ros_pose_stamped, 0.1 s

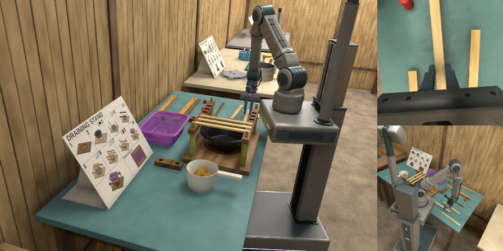R 208 -241 28, 10 33 -94, 96 -28 0, 19. Base. Camera 552 1534 771, 0 -90 -43, -100 -2 4
pose: {position: {x: 0.2084, y: -0.2408, z: 0.0280}, orientation: {x: -0.788, y: -0.590, z: -0.140, w: 0.103}}
gripper: {position: 0.0187}
base: {forward: 0.0000, left: 0.0000, turn_left: 0.000}

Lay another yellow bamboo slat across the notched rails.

pose: {position: {x: 0.2205, y: -0.2310, z: 0.0776}, orientation: {x: -0.765, y: -0.620, z: -0.136, w: 0.109}}
gripper: {position: 0.0000}
